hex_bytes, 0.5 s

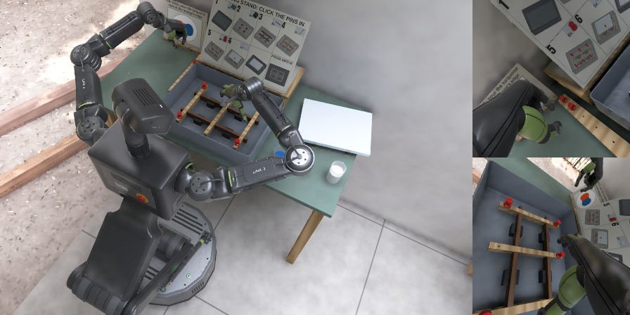R 49 1062 927, 10 99 1, -55 4 84, 96, tips 15 -33 110, 21 126 110, 4 127 111, -13 128 108, -30 122 87. L -195 1038 1267, 6 100 0, -75 5 -66, 11, tips 16 -29 124, 16 -66 125, 7 -44 74, -10 -40 65, -21 -39 59. Base. Camera 2002, 5 84 55, 100 -6 0

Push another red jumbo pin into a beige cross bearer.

7E2852AE48115658B10008008008008008008008008008008008008008008008007BB3C592A7F892A859D577F98338037F77DE8068008008008017FF80C800800800800800800
